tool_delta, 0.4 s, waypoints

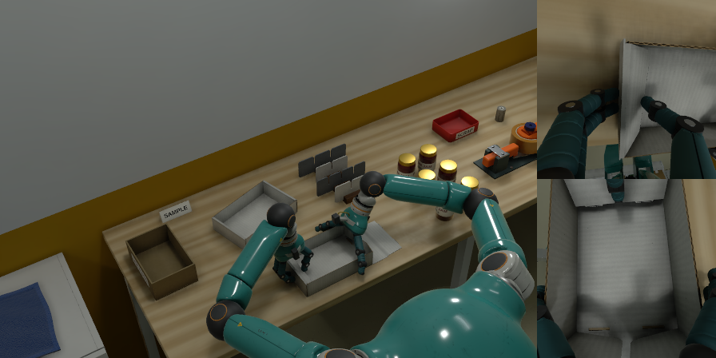R 116 1426 1312, -41 88 -25, -49 2 87, 126, tips 0 -102 125, 12 102 129, -12 103 128. L -9 1413 1234, 12 99 7, 86 -14 49, 28, tips 0 28 146, 12 -17 145, -12 -17 146. Camera 1444, -4 65 76, 100 6 0

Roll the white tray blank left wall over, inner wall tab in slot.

R494500513500501500500t500506505i500500500m500499501 L501499502500500500472t500472489i500522490m500522490
